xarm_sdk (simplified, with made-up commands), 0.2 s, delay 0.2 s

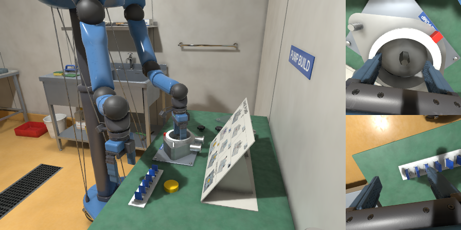R 354 -561 133, 1 0 -100, 10 99 0, 94. L 452 -175 78, 1 0 -100, -55 84 0, 85. Base. Camera 698 -1137 596, -26 89 -38, 96 27 -2
right.set_servo_cartesian([354.0, -561.3, 132.8, -179.9, 0.3, 174.2])
right.set_gripper_position(850)
left.set_servo_cartesian([452.3, -174.8, 77.8, -179.9, 0.3, -146.7])
left.set_gripper_position(767)
base.move(0.0, 0.0, 0.0)

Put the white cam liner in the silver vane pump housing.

right.set_servo_cartesian([354.0, -561.1, 132.8, -179.9, 0.3, 174.2])
left.set_servo_cartesian([452.6, -174.9, 63.6, -179.9, 0.3, -146.7])
left.set_gripper_position(814)
base.move(0.2, -0.1, 0.0)
